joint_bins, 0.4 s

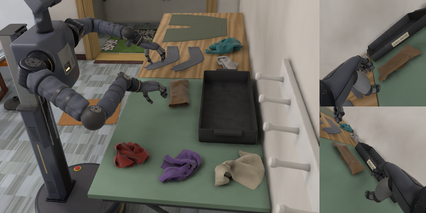R joints 68 27 -91 113 16 -57 69, 514 60 122, 28 20 -94, 77 54 34, 49, tips 15 14 124, 21 79 125, 4 79 125, -13 79 122, -28 81 109. L joints -30 73 22 130 39 -50 44, 465 379 163, 26 0 -97, -97 0 -26, 50, tips 14 -14 124, 21 -79 125, 4 -79 125, -13 -80 121, -27 -82 109. Torso joints 702. Base. Camera 801 -1345 1019, -16 82 -55, 99 15 -6

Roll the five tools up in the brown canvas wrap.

118 110 132 118 111 115 142 131 128 128 128 128 128 128 128 128 128 128 128 128 128 128 128 132 122 110 123 108 146 139 128 129 127 128 128 129 128 128 129 128 128 128 128 128 128 128 128 128 128 128
